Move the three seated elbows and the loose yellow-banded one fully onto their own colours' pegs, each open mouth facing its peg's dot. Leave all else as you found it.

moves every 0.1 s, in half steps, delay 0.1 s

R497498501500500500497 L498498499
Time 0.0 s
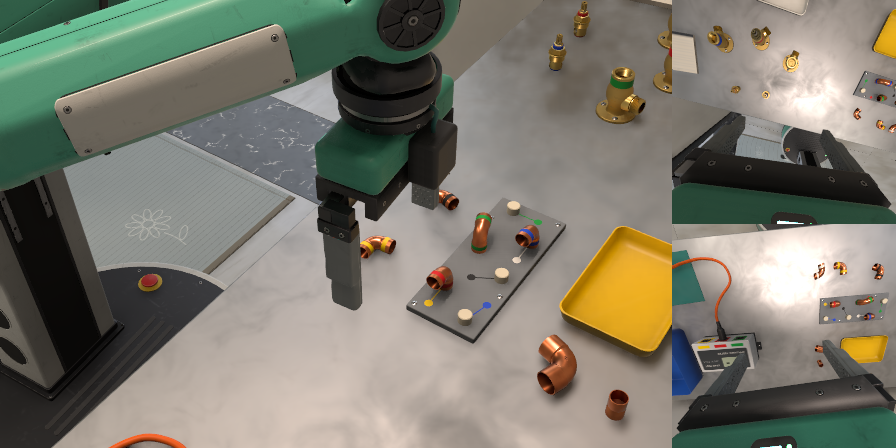C543 R507619365500600500553500585110e417577343 L564614492500600499448499415110e523571574

R500502506500504500500
R504510514500510500490
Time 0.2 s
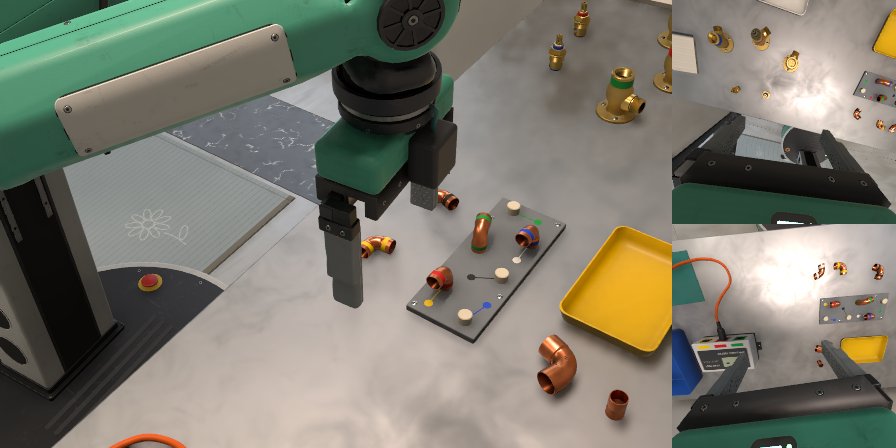C543 R507619366500600500554500584107e417577343 L564614492500600499448499415110e523571574

R513522530500522500500
R523536548500536500485
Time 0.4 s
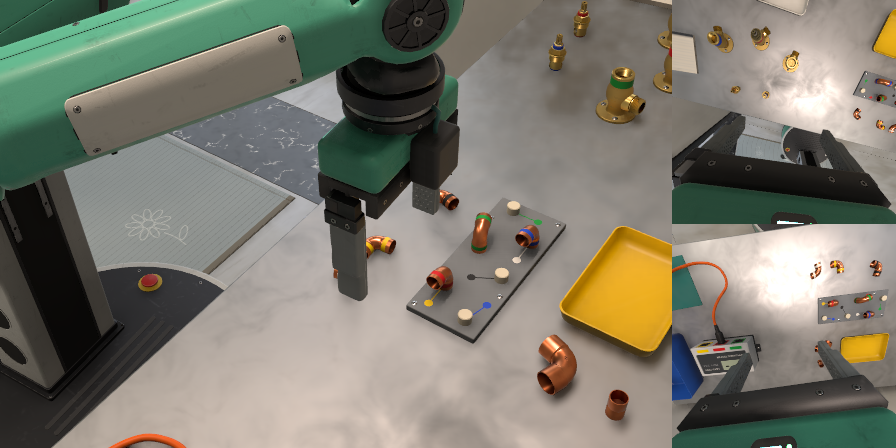C543 R508621367500600500558500582097e418578343 L564614492500600499448499415110e523571574

R532548566500548500500
R540558580501558498486
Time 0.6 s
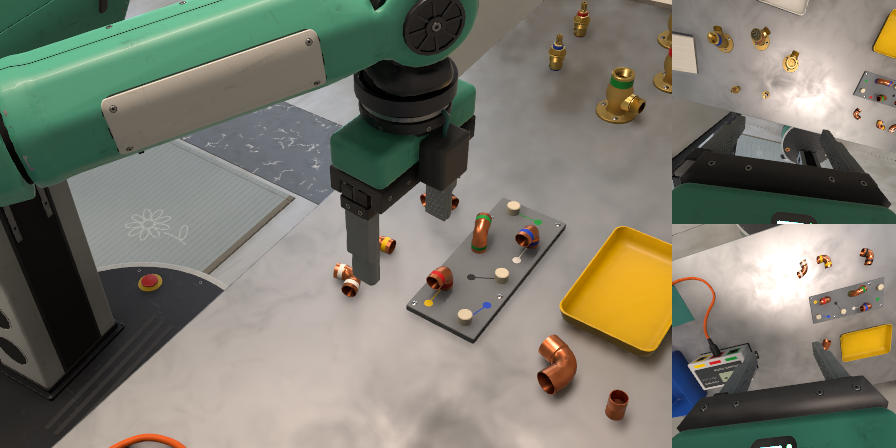C543 R511626373500600500570500572082e421579345 L564614492500600499448499415110e523571574

R542562585501562498500
R542562585501562498487
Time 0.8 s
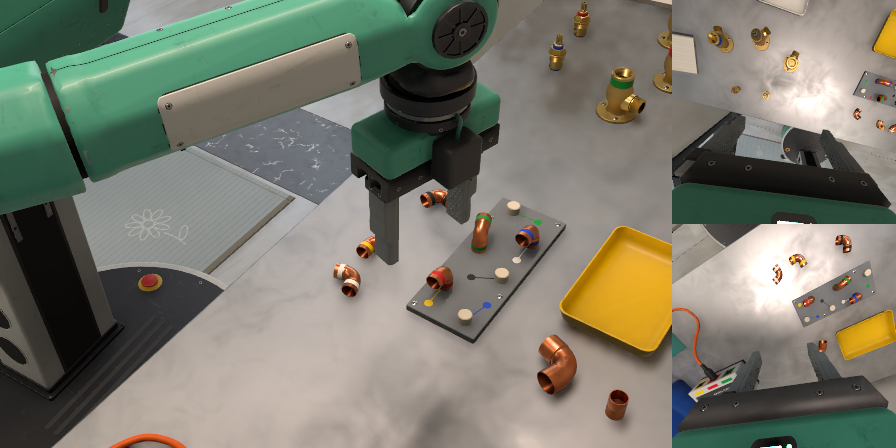C543 R517634385500600500588500548067e431583351 L564614492500600499448499415110e523571574

R540562584501562498500
R540562586501562498486
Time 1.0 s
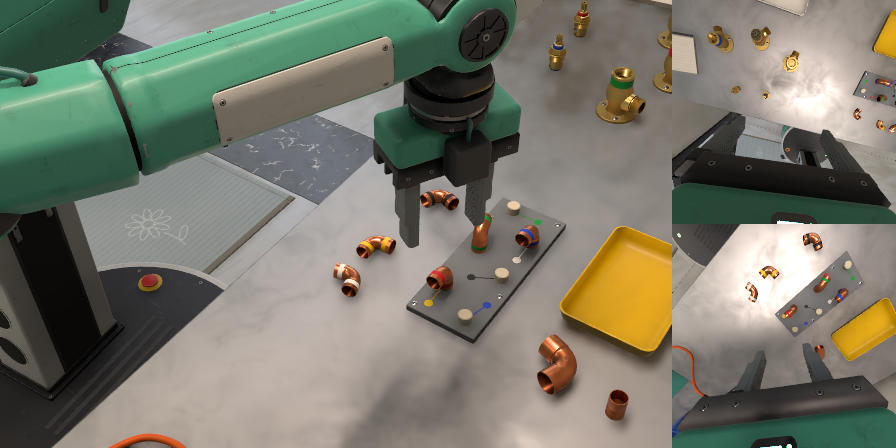C543 R521640392500600500595500532054e434584353 L564614492500600499448499415110e523571574

R539562583500562500500
R540558580500560500494
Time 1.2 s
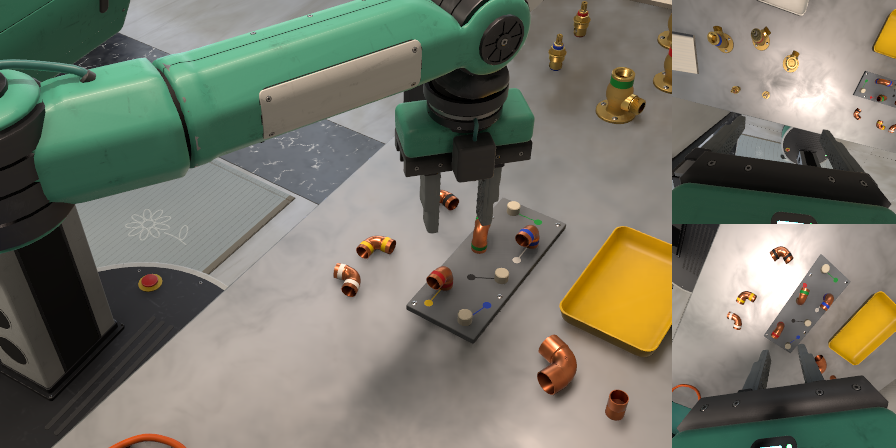C543 R526647402500600500600500509040e440587359 L564614492500600499448499415110e523571574

R533552569501550498500e548522557
R524542553499538497500e535518546
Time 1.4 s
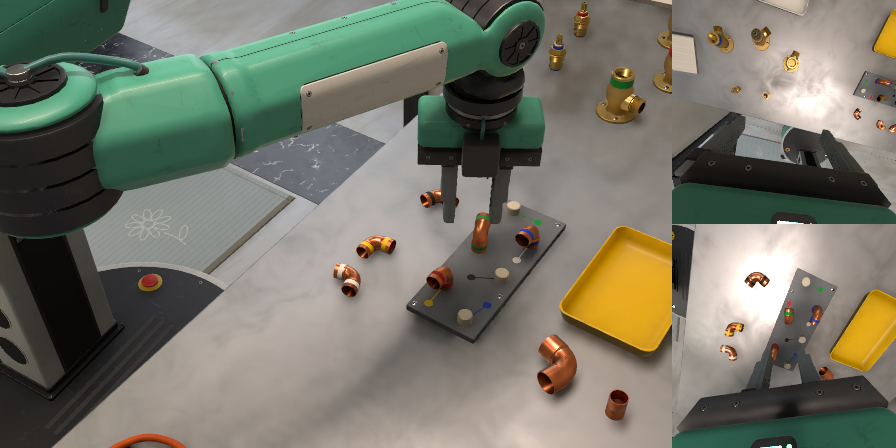C543 R530653410500600500599500487034e447591366 L564614492500600499448499415110e523571574

R514528532499526497500 L494496498
R505514515501512498500
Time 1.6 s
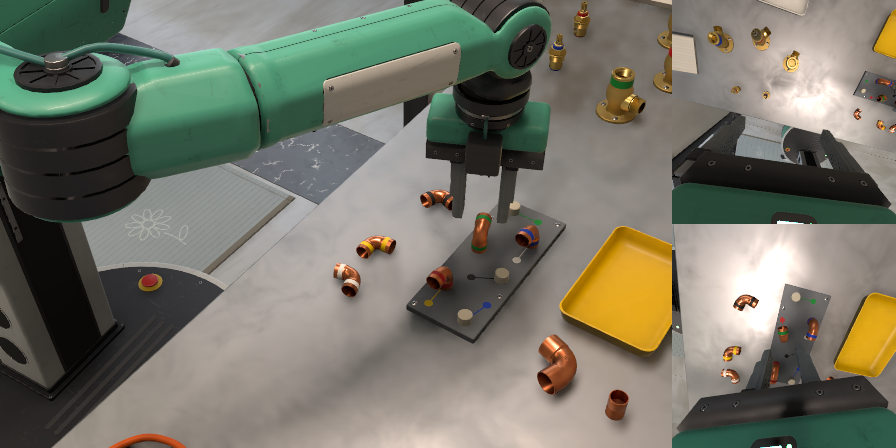C543 R533658415500600499597500474034e451592371 L564614492500600499448499415110e523571574

R501504504501504498500
hold
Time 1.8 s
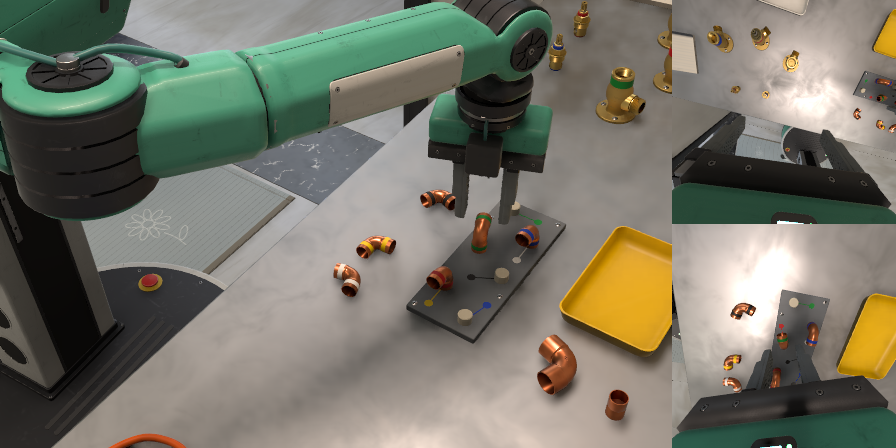C543 R534659416500600500596499471034e452593372 L564614492500600499448499415110e523571574

hold
hold
hold
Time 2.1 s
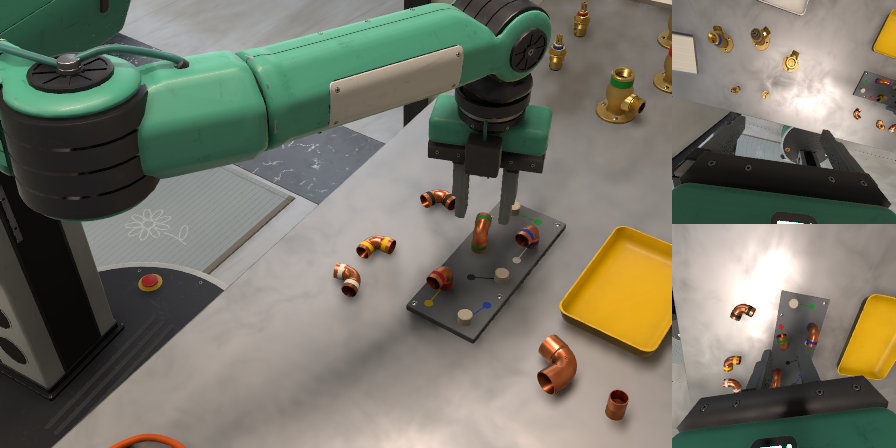C543 R534659417501600500596499471034e452593372 L564614492500600499448499415110e523571574

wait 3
R494496498
hold
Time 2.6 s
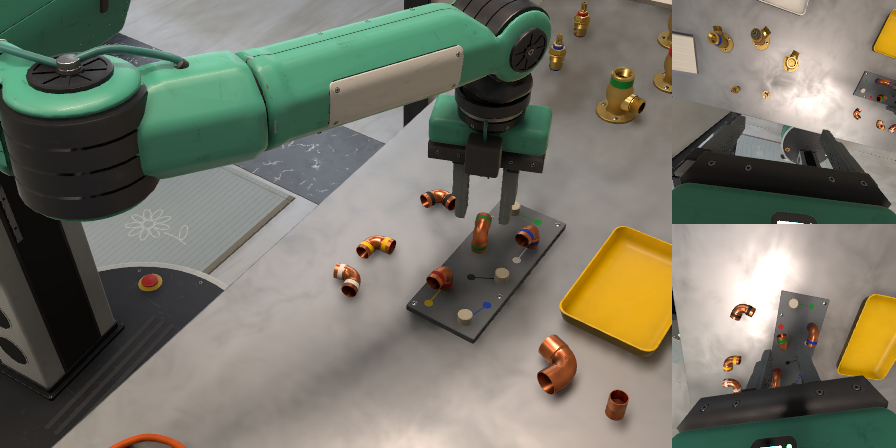C543 R534659417501600500596499471034e452593372 L564614492500600499448499415110e523571574

hold
hold
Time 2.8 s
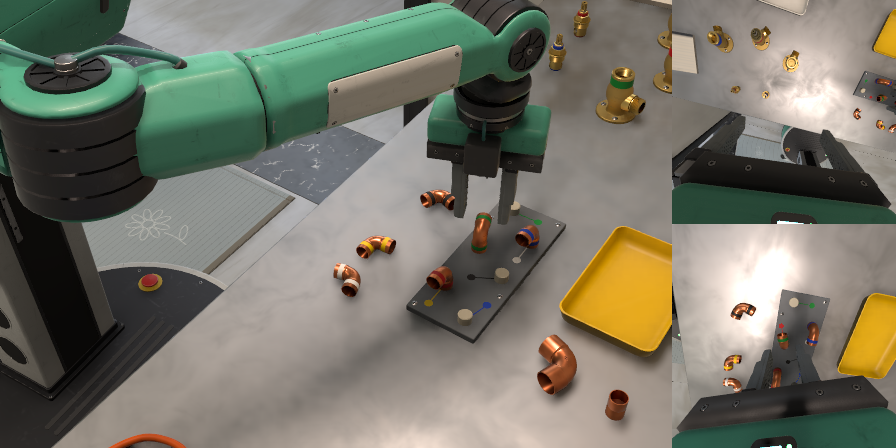C543 R533659416501600500596499471034e451593372 L564614492500600499448499415110e523571574

hold
hold
R496498499
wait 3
R498504499
R498510499
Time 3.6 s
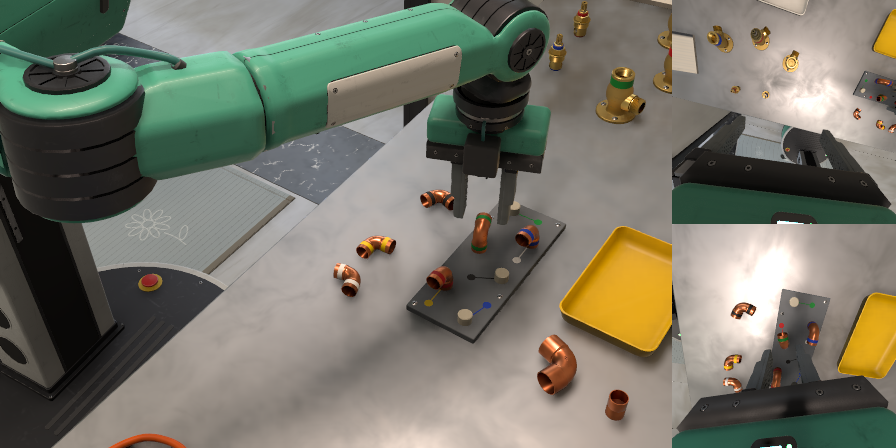C543 R533659416501600500596499471034e451593372 L564614492500600499448499415110e523571574

R497518501502500501500
R497524501
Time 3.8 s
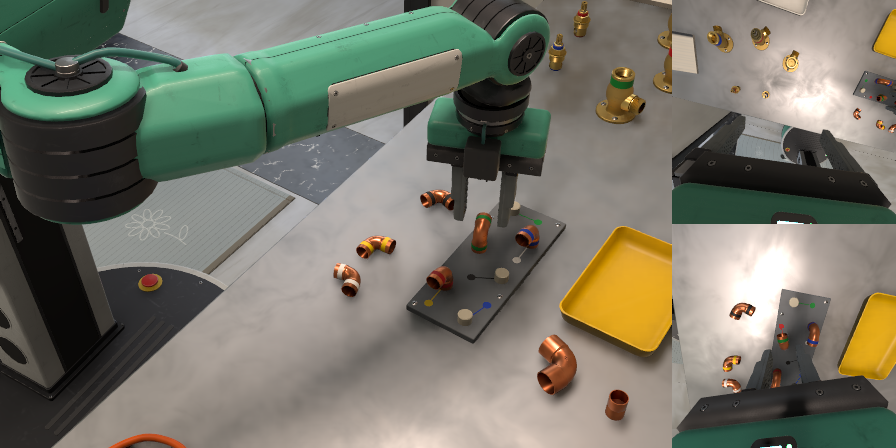C543 R533660416501600500596499471034e452594372 L564614492500600499448499415110e523571574

R498528499
R498526499
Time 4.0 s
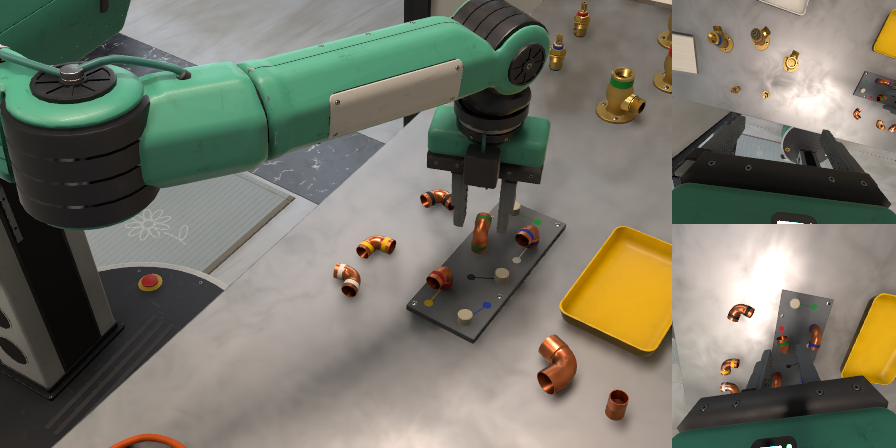C543 R533663417500600500596500471034e452596372 L564614492500600499448499415110e523571574

R497520501
R496512501
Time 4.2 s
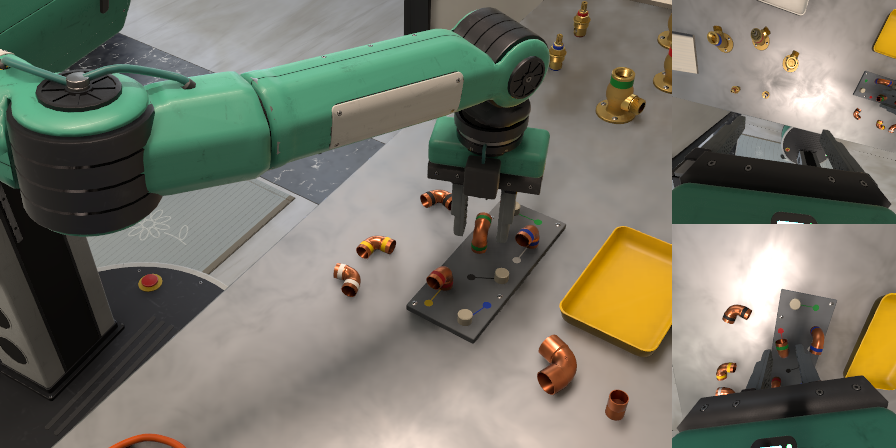C543 R534666416500600500596500471034e452597373 L564614492500600499448499415110e523571574

R496504499
hold
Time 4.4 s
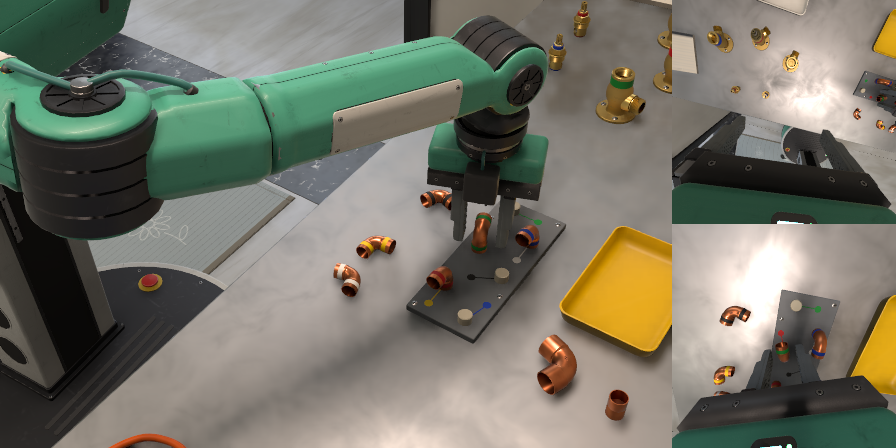C543 R533668417500600500596500471034e452598373 L564614492500600499448499415110e523571574

R498498499500500500466
hold
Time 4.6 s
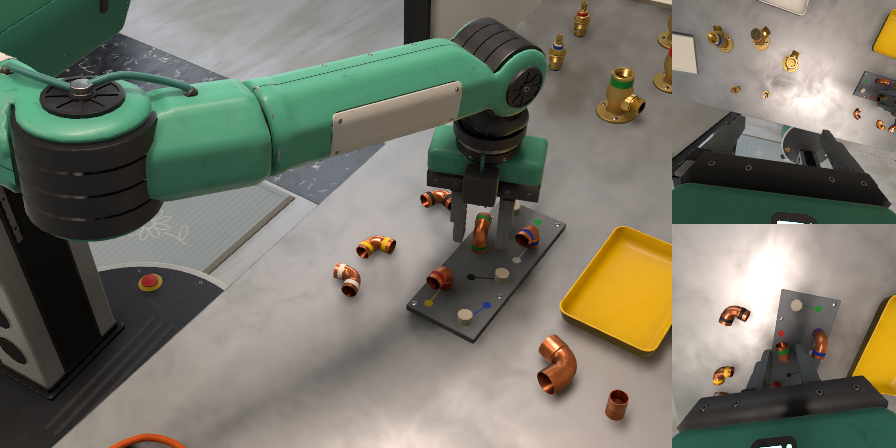C543 R533668417500600500596500471034e452599373 L564614492500600499448499415110e523571574

hold
R496496499
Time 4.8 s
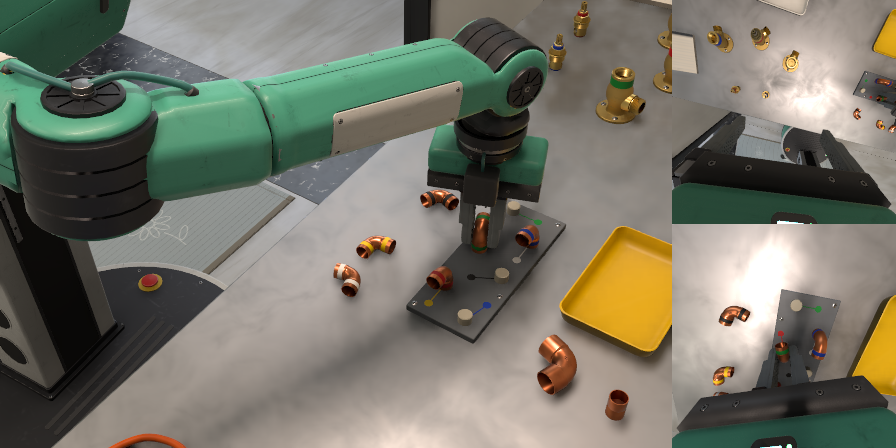C543 R534668417500600500596500471016e452599373 L564614492500600499448499415110e523571574

hold
hold
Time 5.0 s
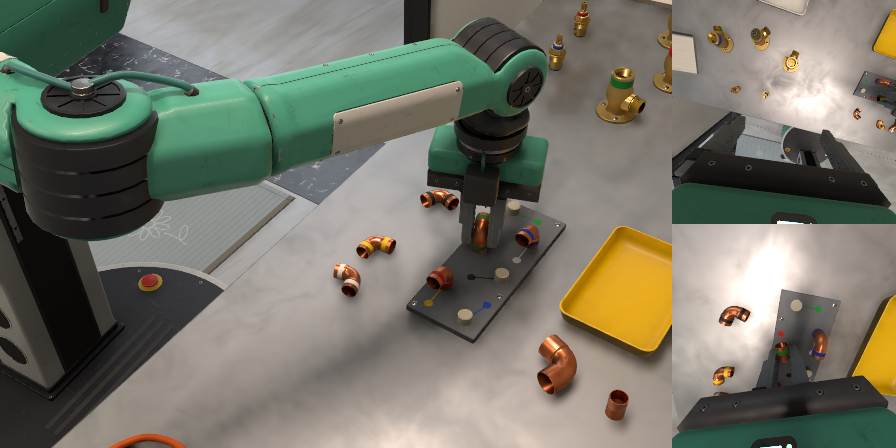C543 R533668417500600500596500471016e452599373 L564614492500600499448499415110e523571574

hold
R498494499
R498488499
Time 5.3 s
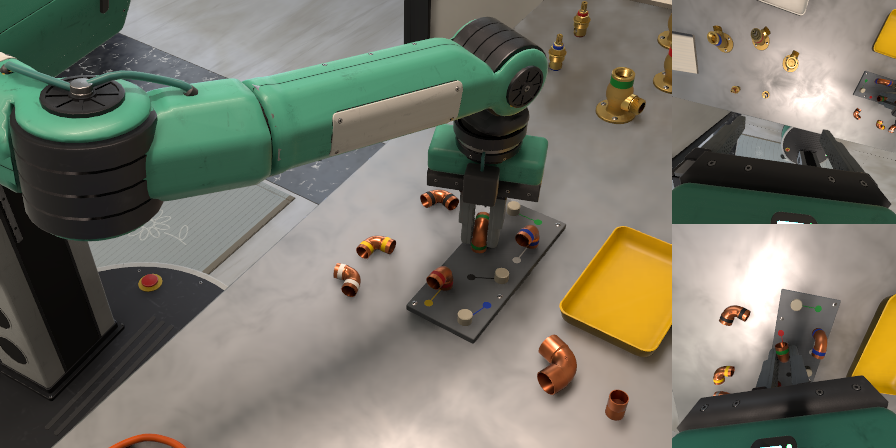C543 R533668416500600500596500471016e452598373 L564614492500600499448499415110e523571574

R496480499
R496476499500502500500
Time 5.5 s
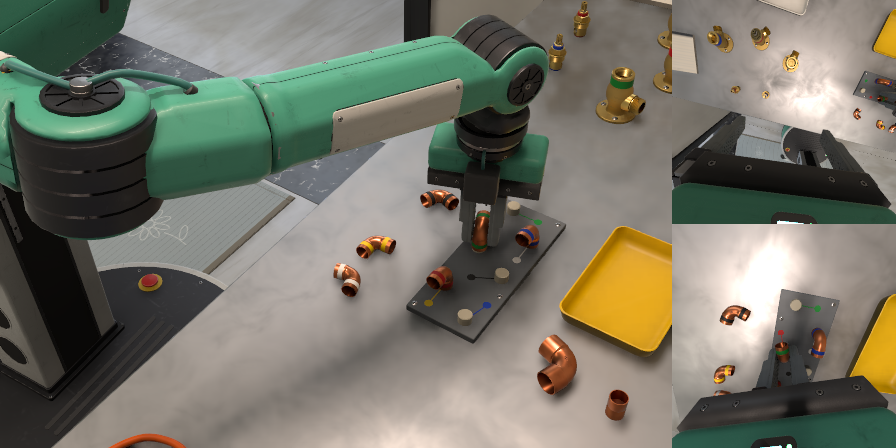C543 R534667416500600500596500471016e452598373 L564614492500600499448499415110e523571574

R497478501500504500500
R499482504500508500500
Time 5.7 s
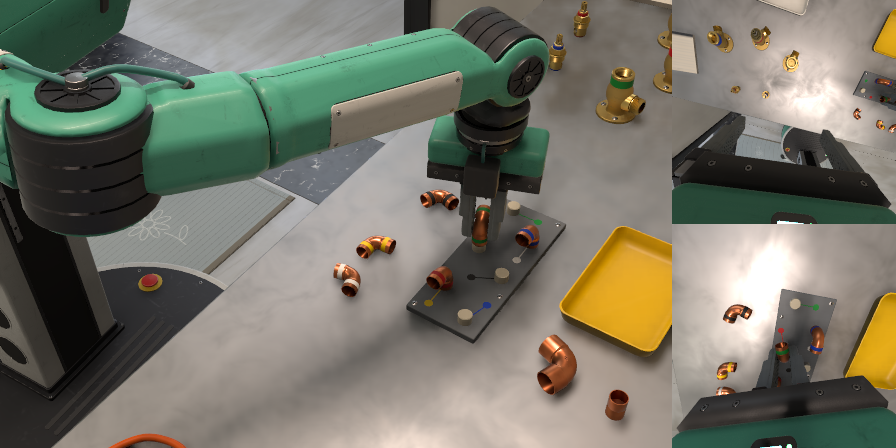C543 R533665416500600500596500470016e452597372 L564614492500600499448499415110e523571574

R502482505503522499500
R506482508505538498500
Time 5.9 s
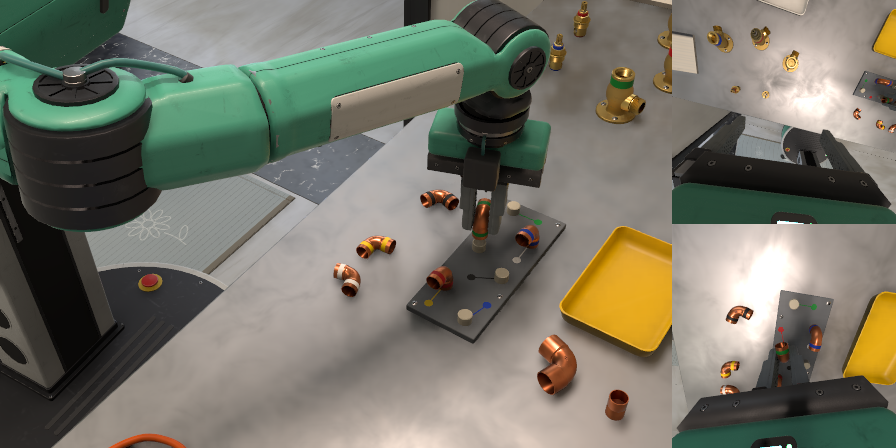C543 R534663417500600500595500468016e452596373 L564614492500600499448499415110e523571574

R508488513508558496500
R511494517508572494500
